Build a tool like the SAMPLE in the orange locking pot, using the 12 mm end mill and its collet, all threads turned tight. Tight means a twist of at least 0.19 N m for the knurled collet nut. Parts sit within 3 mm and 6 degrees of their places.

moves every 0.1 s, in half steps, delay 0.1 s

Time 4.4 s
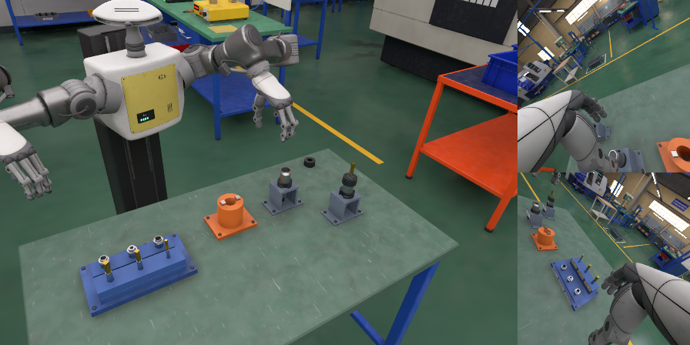C536 R380629414500600500586500450076t511506634i525600635m506595635r489595631e295631457 L515622470500600500420500560070t512492634i526405635m506405635r489457571e525597566

R541554493500470500500t502510500i500490500m500489500r500489500 L521544518500484500500t502490500i500511500m500511500
R541556493500472498500t502510500i500489500m500489500r500489500 L521544516500484500500t500497500i500501500m500502500
R539556493498472498500t502509500i500489500m500495500r500495500 L519544516500484500500t500502500i500501500m501500500
R539556493498470498500t501508500i500489500m500495500r500495500 L519544518500482500500t500501500i500502500m500502500
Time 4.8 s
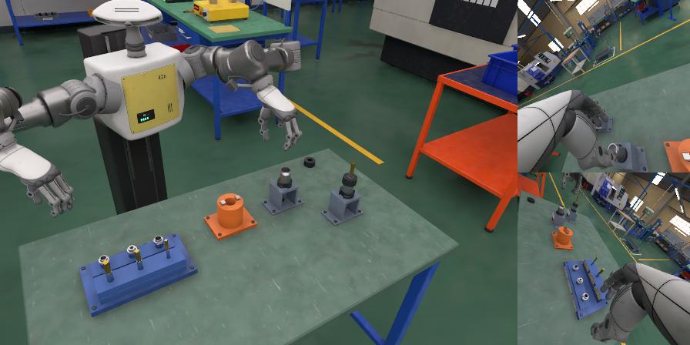C536 R389642412499600500595501470051t513518634i525589635m506581635r489582631e297632455 L519632473500600500413500549052t513483634i526414636m506414635r489457571e528602567

R541554495500470498500t500502500i500490500m500497500r500497500 L519542518500482500500t501497500i500505500m500505500e508518507
R541554495500472498500t500502500i500495500m500497500 L519542516500484500500
R539554493498472498500i500499500m500499500 L519538516500486500500t500493499i500504499m500503499
R539556493498470498500t501508498i500497499m500497499 L517536515500486500500t500501500i500501500m500501500
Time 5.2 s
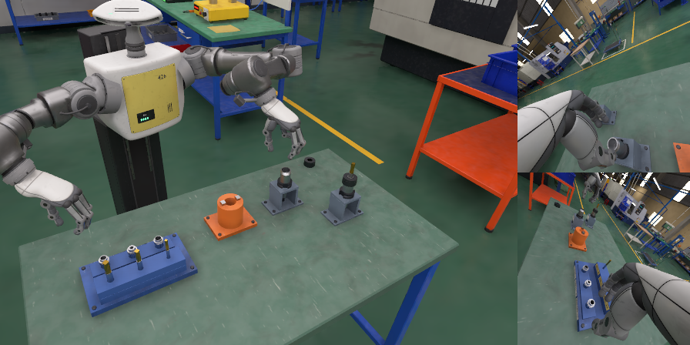C536 R398655410500600500600500492039t514523634i525579635m506578635r489578631e302633452 L523642476500600500407500538047t513481634i526418636m507418635r489457571e530607569

R539554495500472498500t500501500i500498500m500499500 L513530513500488500500t500499500i500501500
R537548495500474500500t500504500i500497500m500499500 L511526511500490500500i500499501
R530542496498476500500t499497501i500501501m500502501 L509524511500490500500
R526534498498482498500i500501500m500501500 L507518509500492500500e500500500
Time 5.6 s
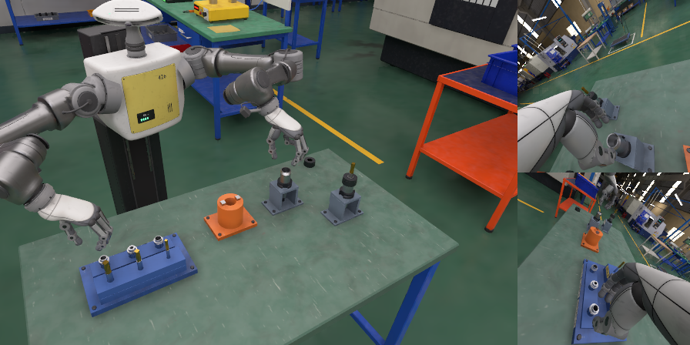C536 R406667408500600501599500514034t515526634i525576635m506577635r489578631e310639446 L526649478500600500404500529045t514480634i526419636m507419635r489457571e531611570

R520526498500486498500i500501500 L505514508500494500500e498488500
R514518499500490500500 L505508508i500500499e498488500
R508512501498494500500 L504506506500498500500e498492500
R504504502498496500500 L502502504
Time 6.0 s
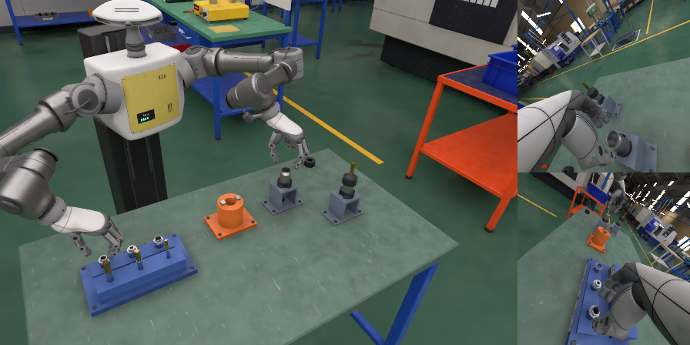C536 R410673407500600501597500524037t514524634i525577635m506577635r489578631e316644444 L528652479500600500403500525044t514480634i526419635m507419635r489457571e531610571

hold
hold
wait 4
R500496506 L500498504
R498496506 L500496506
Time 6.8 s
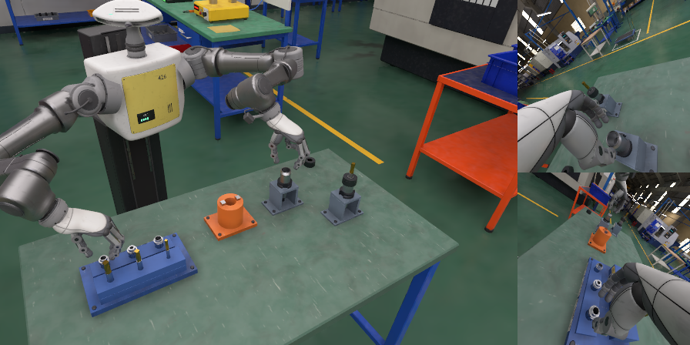C536 R411673407500600500597500525037t514524634i525577635m506577635r489578631e316645443 L528653479500600500403500525044t514480634i526419635m507419635r489457571e531609571

R498496504
hold
hold
R500516502 L500516502
R502534502t500502500i500499500m500499500r500498500 L500532502
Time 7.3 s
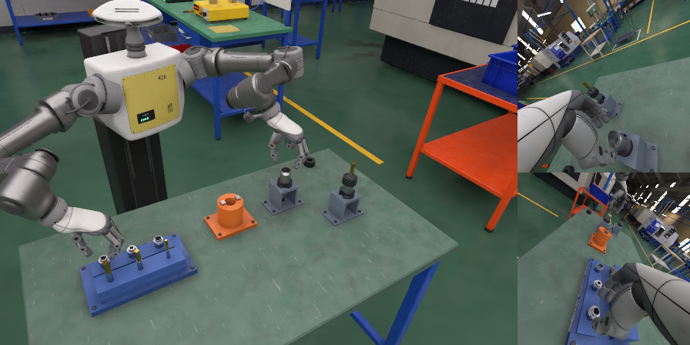C536 R410673407500600500597500525037t514524634i525577635m506577635r489578631e316645443 L528652479500600500403500525044t514480634i526419635m507419635r489457571e531609571

R502536500t501505500i500495500m500495500r500495500 L502538502
R500526500r500495500 L502538502t500499500i500501500m500502500
R500514502t501505500i500495500m500495500r500495500 L500530504t501496500i500504500m500505500
R500502504t501504500i500495500m500495500r500495500 L500520504
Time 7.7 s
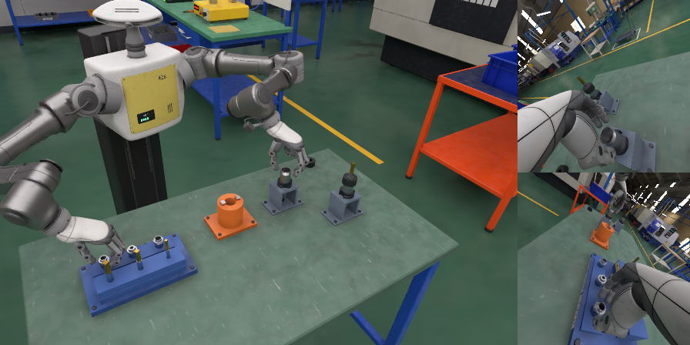C536 R411680406500600500597500525029t515528634i525574635m506574635r489574631e316649444 L528660479500600500403500525044t514479634i526419635m507419635r489457571e532614571

Rt501504500i500495500m500495500r500495500 L500510502t501496500i500504500m500505500
Rt501504500i500495500m500495500r500495500 Lt500497500i500504500m500505500
Rt501504500i500495500m500495500r500495500 Lt500497500m500505500
Rt500501500i500499500m500499500r500495500 Lt500497500i500504500m500505500
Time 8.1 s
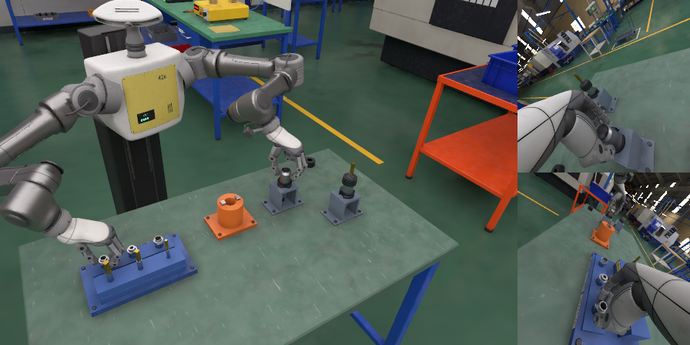C536 R411681406500600500597500525020t516532634i525568636m506568635r489568631e316649444 L528664479500600500403500525034t514475634i526424635m507426635r489457571e532616571

Rt500506498i500498499m500499499 Lt501497500i500504500m500505500
Rt501511497i499496498m500499499 Lt501497500m500505500
Rt501513496i499494498m500497498 Lt500501500i500504500m500500499
Rt501511497i499493498 Li500504500m500500499
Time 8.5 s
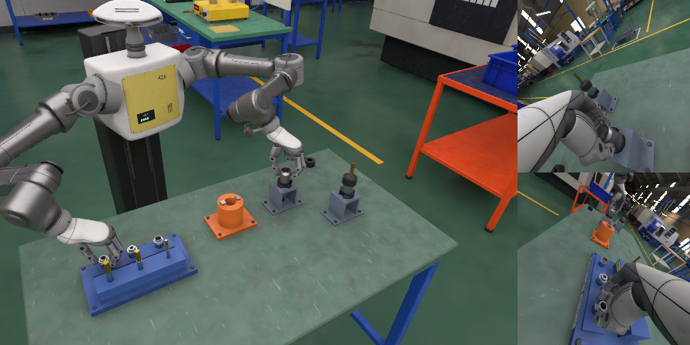C536 R411681406500600500597500525018t516533634i525568635m506568635r489563631e316649444 L528663479500600500403500525027t515473634i526429635m507430636r489457571e532616571

Rt501511497i499492498m500495498r500499500
Rt501511497 Lt500496500i499500500m500503500
Rt501511497 Lt501491499i499502499m500505499r500499497
Rt501511497 Lt501490498i499503499m500505499r500500497
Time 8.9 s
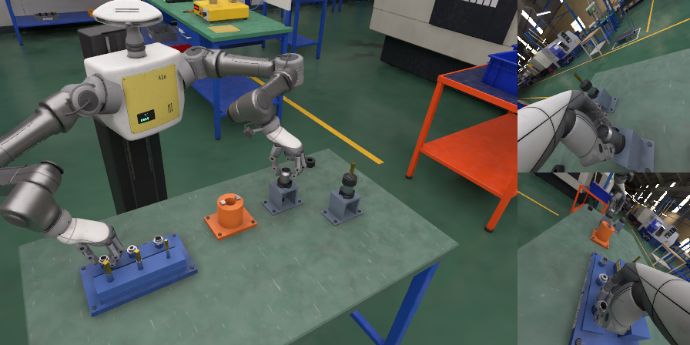C536 R411681406500600500597500525017t516534634i525567635m506568635r489563631e316649444 L528663479500600500403500525028t515474634i526430635m507430635r489457571e532616571

Rt501511497 Lt501489497i499505498m500506497r500500497
Rt501511497 L500496504t501487497i499506498m500507497r500500497
Rt500511497m500496499 Lt501486497i499507498m500508497r500500497
Rt500511497 Lt501486496r500500497
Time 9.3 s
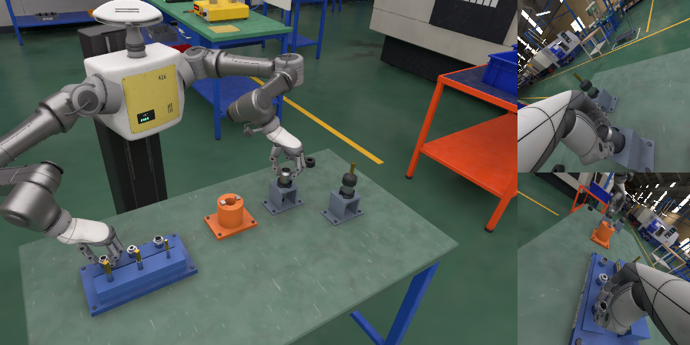C536 R411681406500600500597500525017t516534634i525567635m506568635r489562631e316649444 L528663479500600500403500525024t515471634i525430635m507431635r489456567e532616571

Rt500511497 Lt501486496r500500497
Rt500511497 Lt501485496m500508497r500499497
Rt500511497 Lt500485496i499507498r500499497
Rt500511497 Lt500485496m499509497
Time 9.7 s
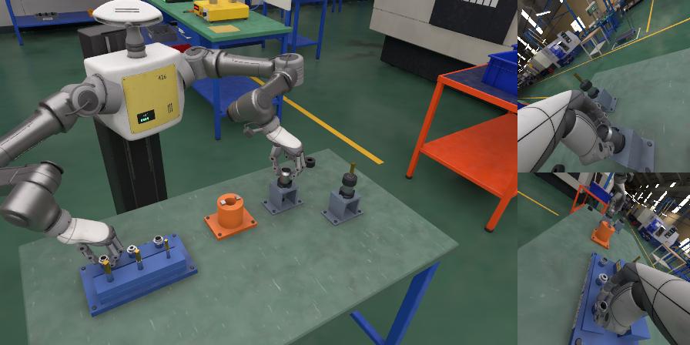C536 R411681406500600500597500525017t516534634i525567635m506568635r489562631e316649444 L528663479500600500403500525024t515471634i525430635m507431635r489456564e532616571

Rt500511497 Lt500484496r500499498
Rt500511497 Lt500484496i499508498
Rt500511497 Lt500483495m500509496r500499499
Rt500511497 Lt500483495r500498499
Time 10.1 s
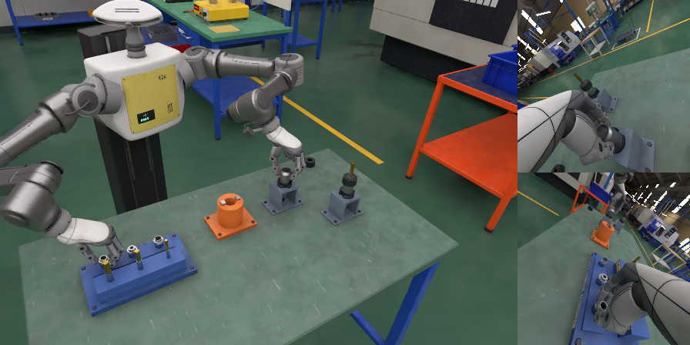C536 R411681406500600500597500525017t516534634i525567635m506568635r489562631e316649444 L528663479500600500403500525024t515471634i526430635m506431635r489455561e532616571

Rt500511497 Lt500482495
Rt500511497 Lt500482495m500510496
Rt500511497 Lt500482495
Rt500511497 L500494502t500481495i499508498
Rt500511497 Lt500480494i499509497
Rt500511497 L500490504t500480494
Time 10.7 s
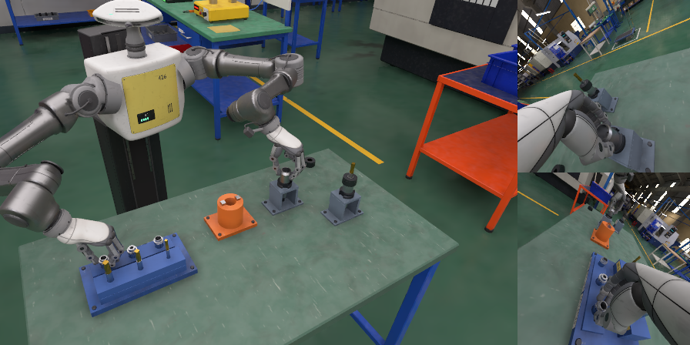C536 R411681406500600500597500525017t516534634i525567635m506568635r489562631e316649444 L528663479500600500403500525023t515471634i526431635m507431635r489453560e532616571

Rt500511497 L500486504t500481494
Rt500511497 L498472504498504500500t500481494
Rt500511497 L498454504498512500500t500481494e500474506
Rt500511497 L500428504500520500500t500481494e501460516
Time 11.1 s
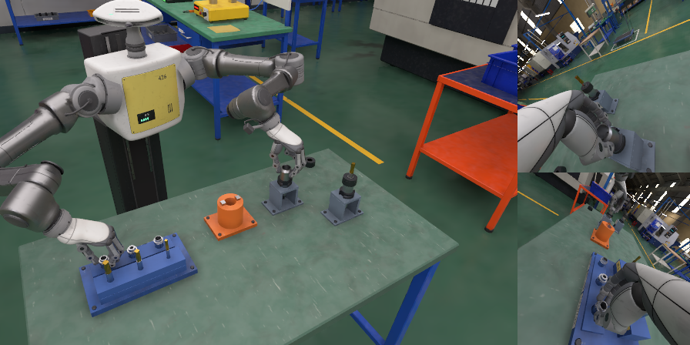C536 R411681406500600500597500525017t516534634i525567635m506568635r489562631e316649444 L528660479500600500404500528023t515471634i526431635m507431635r489453560e532614572

Rt500511497 L500408504500528500500t500481494e500456520
Rt500511497 L490406497500534500500t500481494e497458514
Rt500511497 L479420490500536500500t500481494e495464510
Rt500511497 L461444481500536500500t500481495i498508498e492476495
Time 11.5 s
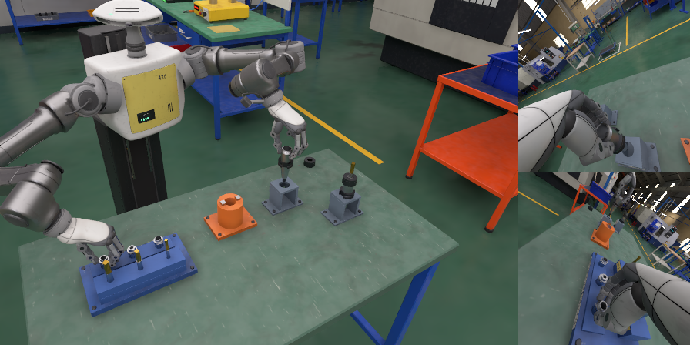C536 R411681407500600500597500525017t516534634i525567635m506568635r489562631e316649444 L527644479500600500411500545023t515471634i526431635m507431635r489453560e532605576

Rt500511497 L444468470498536500500t500481495e490492479
Rt500511497 L433486463498538500500t500481494m499511495e487502467
Rt500511497 L427494460500538500500t500481494e485504465
Rt500511497 L427494460500536500500t500481494e483504463
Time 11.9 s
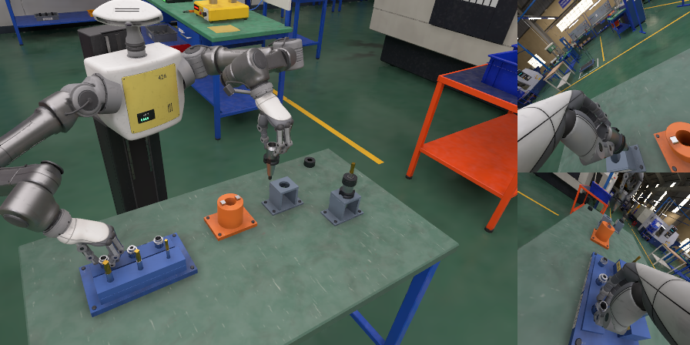C536 R411681406500600500597500525017t516534634i525567635m506568635r489562631e316649444 L514637471500600500430500571023t515471634i526431635m506431635r489453560e530602572

Rt500511497 L425494458498536502500t500481494e481506460
Rt500511497 L427494460498536502500t500481494e479506458
Rt500511497 L429496462500536500500t500481494e477504458
Rt500511497 L437496465498534500500t500481494e479506462
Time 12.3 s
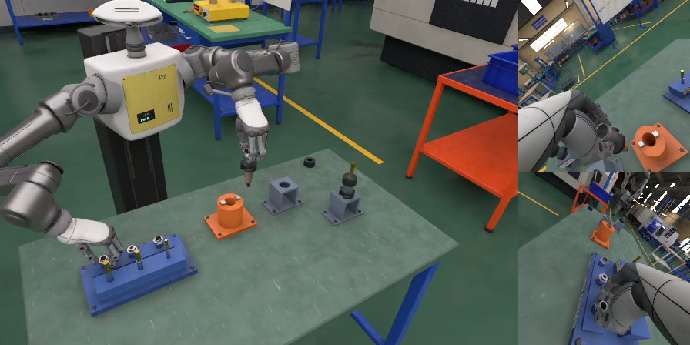C536 R411681406500600500597500525017t516534634i525567635m506568635r489562631e316649444 L498637461500600500452500588023t515471634i526430635m506432635r489453560e526603564

Rt500511497 L448498472498528502500t499481494e482510469
Rt500511497 L465502483498522502500t499481494e490512479
Rt500511497m500495498 L482508495498514502500t499481494e497514490
Rt500511497 L494508500500508500500t499481494e500514496
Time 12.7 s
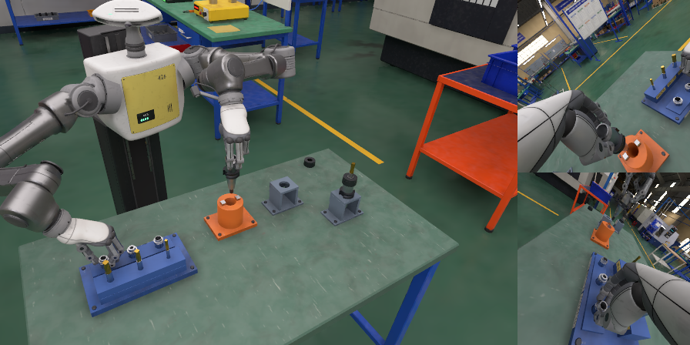C536 R411681406500600500597500525017t516534634i525567635m506568635r489562631e316649444 L488638455500600500471500596023t515471634i526430635m506432635r489453560e523604558

Rt500511497 L498502504500504500500t499481494e498504496
Rt500511497 Lt499481494
Rt500511497 Lt499481494
Rt499511497 Lt499481494
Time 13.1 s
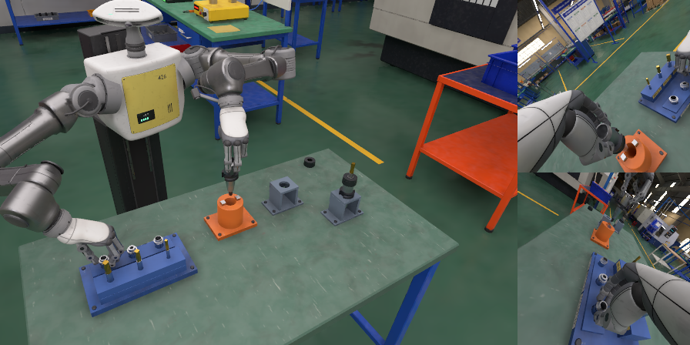C536 R411681406500600500597500525017t516534634i525567635m507567635r489562631e316649444 L487639455500600500473500596023t515471634i526430635m506432635r489453560e523605558

Rt499511497 Lt499481494
Rt499511497 Lt499481494
Rt499511497 Lt498481494
Rt499511497 Lt498481494
Rt499511497 Lt498481494
Rt499511497 Lt498481494
Rt499511497 L500496504t498481494
Rt499511497 Lt498481494
Rt499511497 Lt498481494
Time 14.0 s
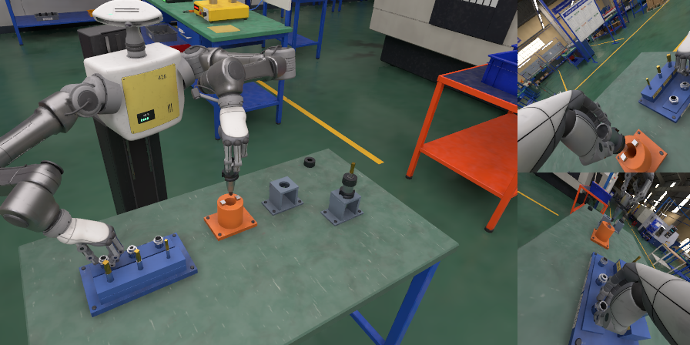C536 R411681406500600500597500525017t516534634i525567635m507567635r489562631e316649444 L487639455500600500473500596023t515471634i526430635m506432635r489453560e523605558

Rt499511497 Lt498481494
Rt499511497 Lt498481494
Rt499511497 L500498504t498481494
Rt499511497 L500518504498500502500t497481494
Rt499511497 L500542504498502504500t497481494
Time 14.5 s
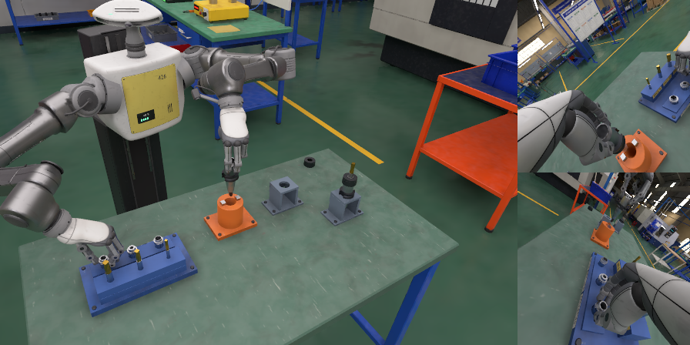C536 R411681406500600500597500525017t516534634i525567635m507567635r489562631e316649444 L487640455500600500473500596023t515471634i526430635m506432635r489453560e523605558

Rt499511497 L502560504498502502500t497481494
Rt499511497 L502568504498502502500t497481494
Rt499511497 L500558504t497481494
Rt499511497 L498542504t497481494
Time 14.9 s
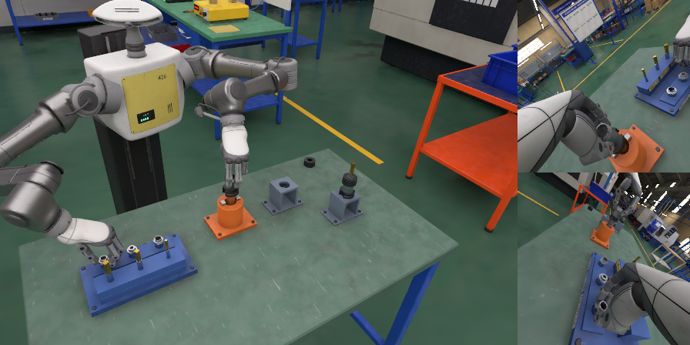C536 R411681406500600500597500525017t516534634i525567635m507567635r489562631e316649444 L488655455498600498474501597023t515471634i526430635m506432635r489453560e525615559

Rt499511497 L498528504t497481494
Rt499511497 L500520504t497481494
Rt499511497 L500508504t497481494
Rt499511497 Lt497481494
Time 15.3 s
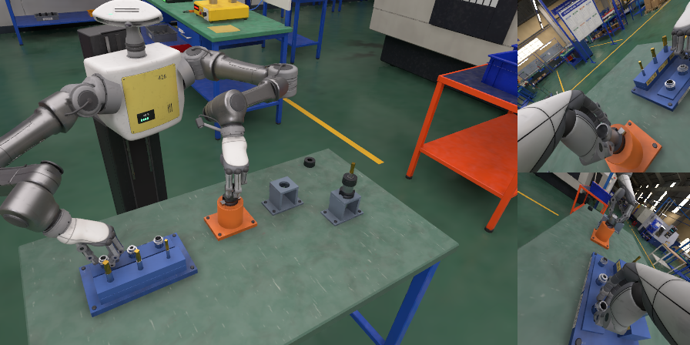C536 R411681406500600500597500525017t516534634i525567635m507567635r489562631e316649444 L487662455498600498475501597023t515470634i526430635m506432635r489453560e526620559

Rt499511497 Lt496481494
Rt499511497 Lt496482494
Rt499511497 Lt496482494
Rt499511497 Lt496482494
R500494504t499511497 L500500504t497486496i499506498m500508497
R500474504t499511497 Lt499495499i500502499m500503499
R500448502t499511497 L500498504t500501500i500499500m500499500
R500420502t499511497
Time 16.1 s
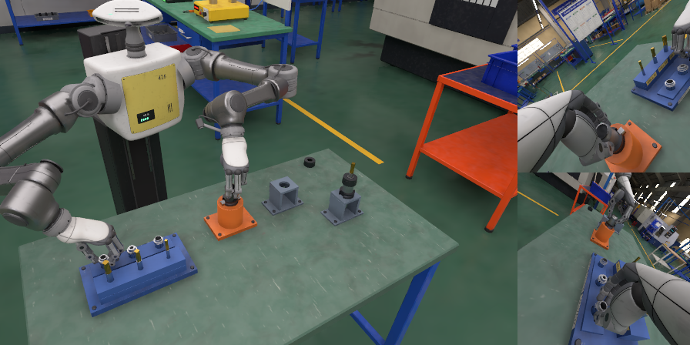C536 R411679406500600500597500525017t516534634i525567635m507567635r489562631e316648444 L487662455498600498475501597024t515471634i526430635m506431635r489453560e526621559

R500402502t499511497 L500494502t500501500i500499500m500499500
R500392504t499511497 L500474504500498500500i500499500e494480494
R505392508t499511497 L503452508500496498500t500502500i500497500m500497500e496462500
R528408522t499511497 L518440525502494496500t499506500i500493500m500492500r500502503
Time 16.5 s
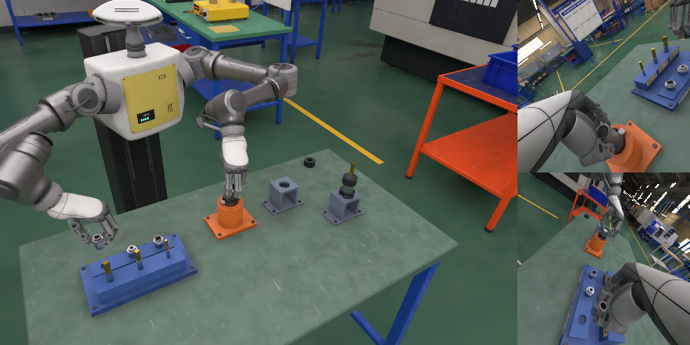C536 R411659406500600500597500525017t516534634i525567635m507567635r489562631e318638441 L488660455498600498474501597028t515473634i526428635m506430635r489453560e526619559

R555432538t499511497 L536440547504490496500t498509500i500489500m500489500r500503507
R578460550t499511497 L553460566502490498500t498511500i500488500m501487500r500503507
R590486559t499511497 L564484579500490500500t499509500i500490500m501490500r500502507
R592496559t499511497 L570496584500490500500t499505500i500495500
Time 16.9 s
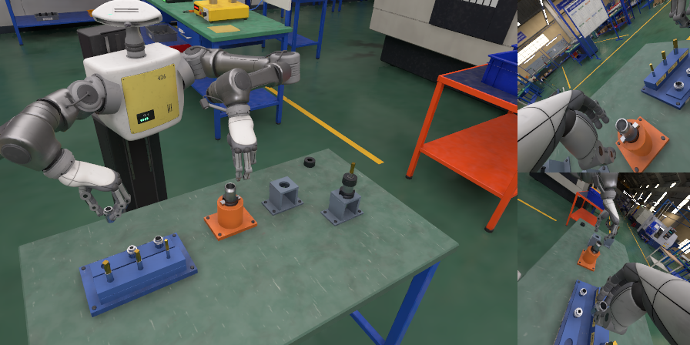C536 R422645413500600500597500525017t516534634i525567635m507567635r489562631e328634436 L495649464500600500468500595047t513481634i526417635m506419635r489456566e529611567

R592498559t499511497 L570500584502490500500r500500503
R590498559t499511497 L568500584502490500500e527498586
R590498561t499511497 L568498584502490500500r500500501e523496590
R590498561t499511497 L568500586500490500500r500500501e517496592
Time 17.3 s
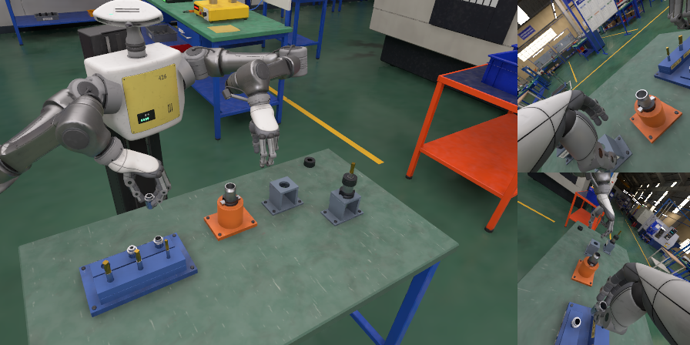C536 R442645426499600500597501525017t516534634i525567635m507567635r489562631e344636432 L510648481500600499461501592057t513486634i526413635m507413635r489457570e537611586

R592498561t499511497 L568500586500490500500e513500593
R592498561t499511497 L570498586502488500500
R590498559t499511497 L568498584502488500500
R588498557t499511497 L568498582502490500500
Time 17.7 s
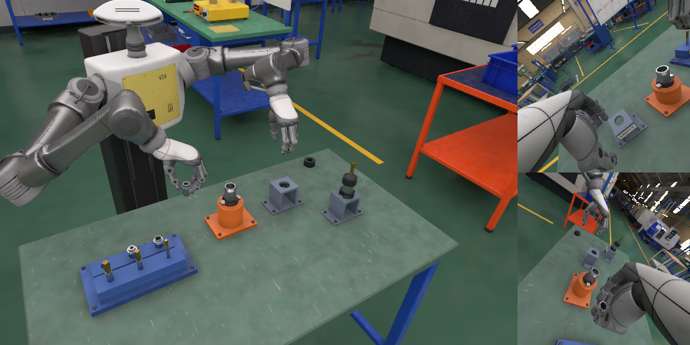C536 R460644437499600500597501525017t516534634i525567635m507567635r489562631e364638429 L523648497500600499454501589057t513486634i526413635m507413635r489457571e540611608

R584498557t499511497 L566498581500490500500
R572498550t499511497 L566498583500490500500
R559500539t499511497 L566498583500490500500e482488581
R538508525t499511497 L566500581502490500500
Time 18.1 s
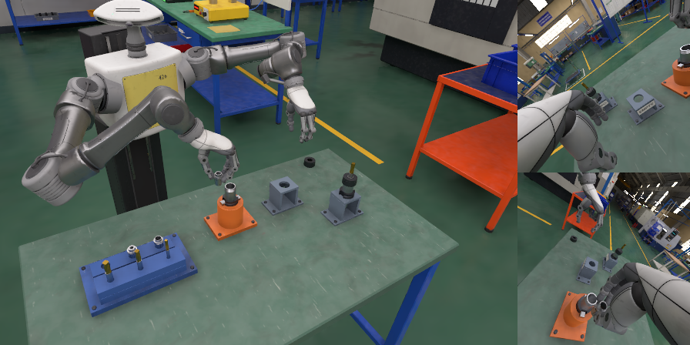C536 R481644451499600500597501525017t516534634i525567635m507567635r489562631e383638431 L541649518500600499446500584057t513486634i526413635m507413635r489457571e538610628

R519514514t499511497 L562508577502488500500
R506510504t499511497 L549540560500488500500
Rt499511497 L533572541500488500500
Rt499511497 L517590519500488498500
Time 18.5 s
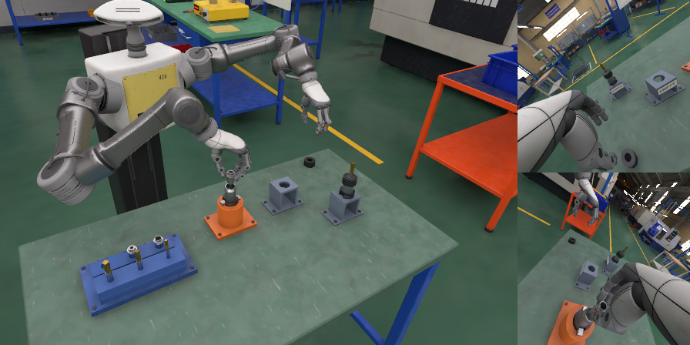C536 R487647455500600500597500525017t516534634i525567635m507567635r489562631e389639433 L554653534499600500439500580057t513486634i526413635m507413635r489457571e533609644

Rt499511497 L504594506500488498500
Rt498511497 L496584500500492500500
Rt498511497 L494570500500494500500e507530489
Rt498511497 L496550500500494498500e507524492
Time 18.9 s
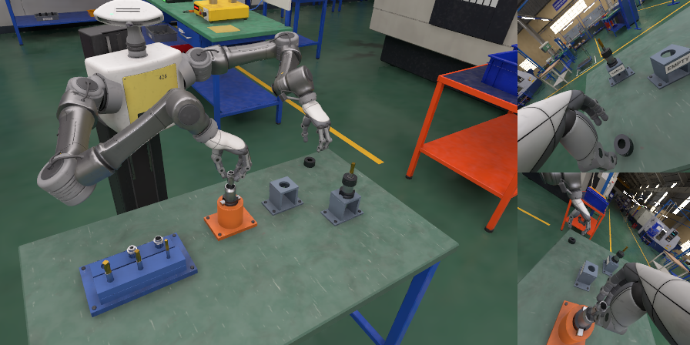C536 R488647455500600500597500525017t516534634i525567635m507567635r489562631e388639433 L557673537500600500433500574057t513486634i526413635m507413635r489457571e534618646

Rt498511497 L498530500
Rt498511497 L498514502500498500500
Rt498511497 L496504502
Rt498511497
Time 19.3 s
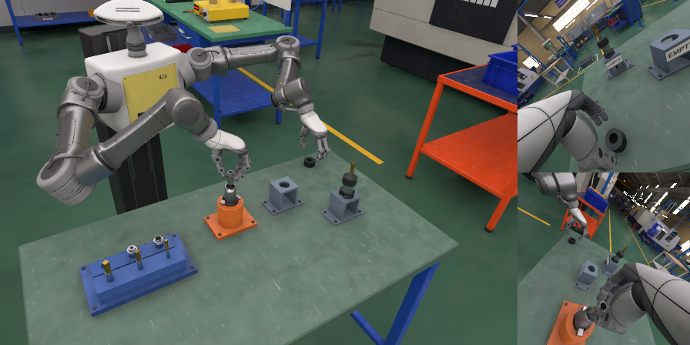C536 R487647455500600500597500525017t516534634i525567635m507567635r489562631e388639433 L557681537500600500431500572057t513486634i526413635m507413635r489457571e535622645

Rt498511497
Rt498511497
Rt498511497
Rt498511497 L498498500
Rt498511497
Rt498511497
Rt498511497
R496498500t498511497 L496498498
R496498498t498511497
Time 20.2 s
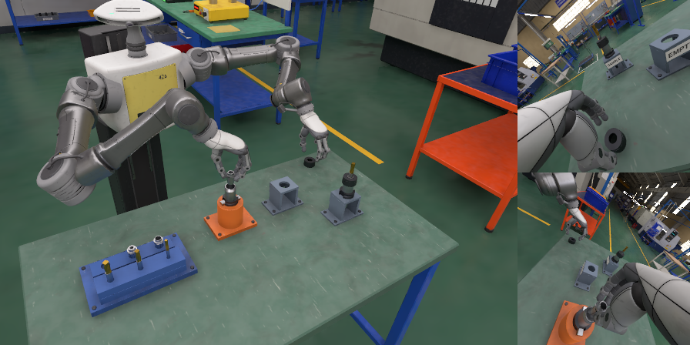C536 R487647455500600500597500525017t516534634i525567635m507567635r489562631e388639433 L556681537500600500431500572057t513486634i526413635m507413635r489457571e535622645

Rt498511497
Rt498511497
Rt498511497
Rt498511497
R496504502t498511497 L498508500
R496514502t498511497 L496526500
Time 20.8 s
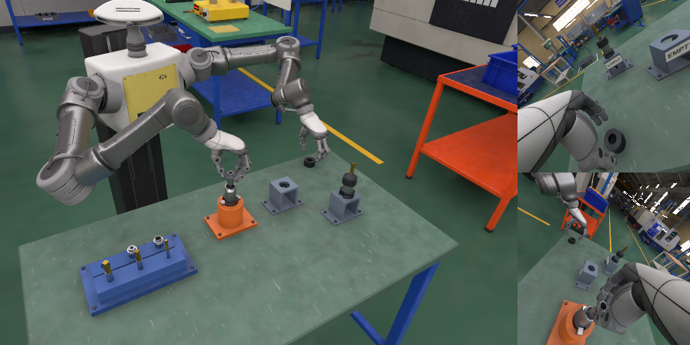C536 R487647454500600500597500525017t516534634i525567635m507567635r489562631e388639432 L556681536500600500431500572057t513486634i526413635m507413635r489457571e535622645

R496522502t498511497 L496534500t501496500i500504500m500504500
R496524502t498511497 L498530500t501495500i500505500m500505500
R498520500t498511497 L498520500t501495500i500505500m500505500
R498516500t498511497 L498508502t501496500i500505500m500505500
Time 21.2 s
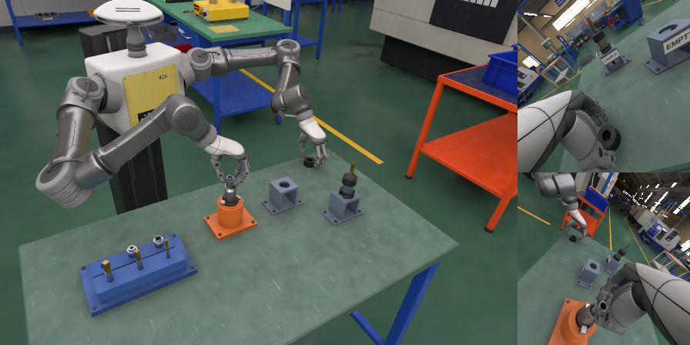C536 R487652455500600500597500525017t516534634i525567635m507567635r489562631e387642433 L556688536500600500431500572052t513483634i526416635m507416635r489457571e535626644

R498512502t499506499i500497499m500498499 Lt501496500i500505500m500505500
R496506502t500501500i500499500m500499500 Li500505500m500505500
Rt500499500i500501500m500501500r500501500 Lt501497500i500505500m500505500
Rm500501500 Lt500497500i500505500m500505500
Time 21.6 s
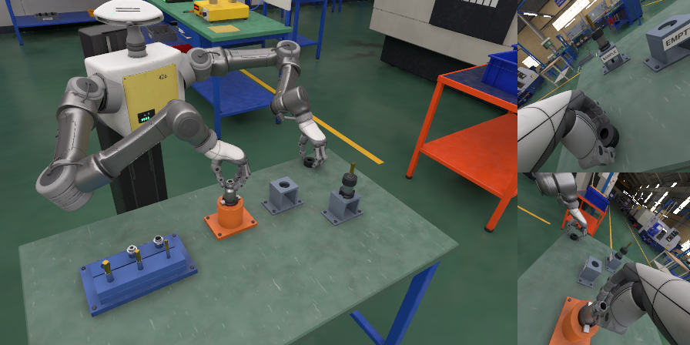C536 R487655455500600500597500525018t516533634i525567635m507568635r489562631e386644433 L556689536500600500431500572041t514479634i526422635m507422635r489457571e535626644

Rt500500499i500501500m500502500r500502500 Lt501497500i500505500m500505500
R498498500t500499500i500502500m500502500r500502500 Lt500501500i500501500m500501500
Rt499496500i500506500m500506500r500506500 Lt500492499i499503499m500503499r500500499
Rt499494500i500507500m500507500r500509500 Lt501483497i499506498m500507497r500500497
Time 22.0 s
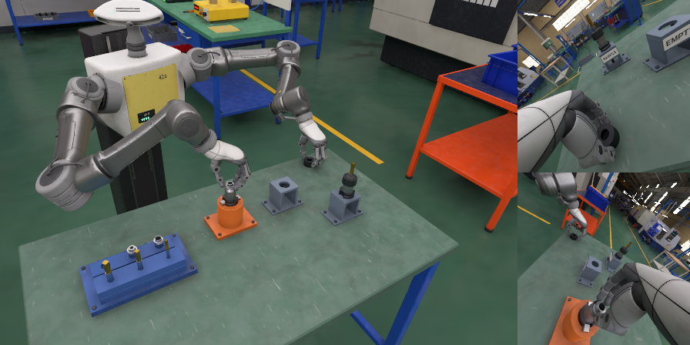C536 R487655454500600500597500525021t515532634i525569636m507569635r489564631e386644433 L556689536500600500431500572037t514478634i526425636m507425636r489457571e535626644

Rr500510500 Lt502477495i499509498m500509497
Rr500508500 Lt502479495m500509497r500500497
Lt502478494i498512497m499511496r500500497
Lt501479495r500500497
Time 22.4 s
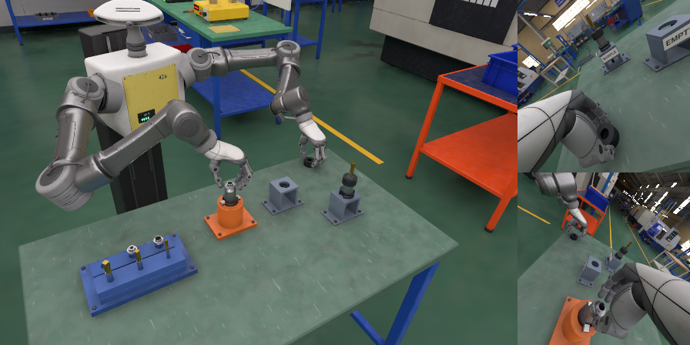C536 R487655455500600500597500525033t515526634i525575636m507576635r489574631e386644433 L556689536500600500431500572034t514476634i526426635m507425635r489457568e535626644

Lt501479495r500500497
Lt501479495r500499497
Lt501479495r500499497
Lt501479495r500499497
